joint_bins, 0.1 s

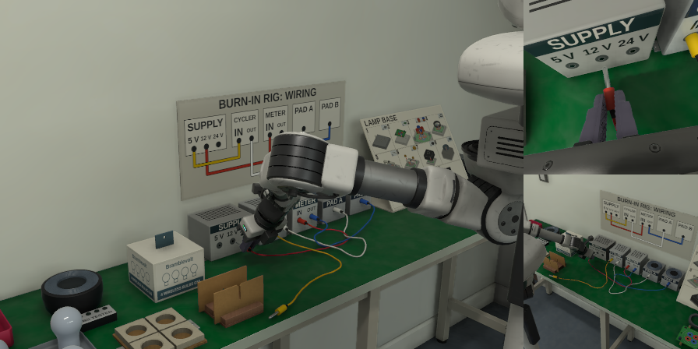R joints -57 107 114 112 123 40 -70, 829 45 49, 61 -6 -79, -11 -99 -1, 12. Torso joints 617. Base. Camera -127 924 637, 68 -67 -29, -70 -72 0

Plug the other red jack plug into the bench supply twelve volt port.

130 128 129 125 127 127 129 1 128 128 128 128
